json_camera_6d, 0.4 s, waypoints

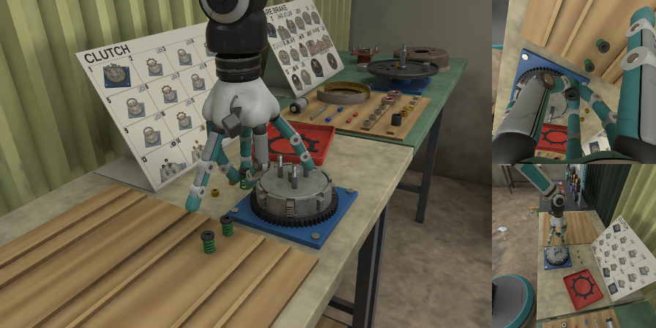R -2 17 589, 5 89 45, -52 -36 77, 13, tips 0 -14 146, 100 -33 140, 8 11 146, -9 13 146, -95 -31 142. Camera 398, -6 -89 -45
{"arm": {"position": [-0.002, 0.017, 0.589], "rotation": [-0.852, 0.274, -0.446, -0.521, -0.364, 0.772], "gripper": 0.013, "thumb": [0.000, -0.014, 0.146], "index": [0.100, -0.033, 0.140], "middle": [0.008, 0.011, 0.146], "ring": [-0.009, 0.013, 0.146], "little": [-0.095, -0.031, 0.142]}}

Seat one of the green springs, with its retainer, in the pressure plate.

{"arm": {"position": [0.079, -0.042, 0.642], "rotation": [-0.961, 0.177, -0.215, -0.271, -0.426, 0.863], "gripper": 0.000, "thumb": [0.000, -0.007, 0.143], "index": [0.093, -0.030, 0.144], "middle": [0.004, 0.006, 0.143], "ring": [-0.005, 0.007, 0.144], "little": [-0.092, -0.030, 0.144]}}
